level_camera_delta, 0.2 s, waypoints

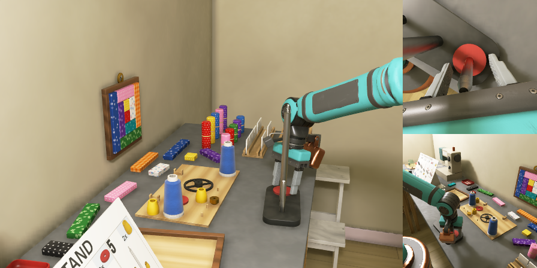R 246 536 1149, -15 98 -11, -55 1 84, 65. Base. Camera 572, 0 31 95, 100 0 0

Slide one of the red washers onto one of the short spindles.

R501500500501500500517 B500500500
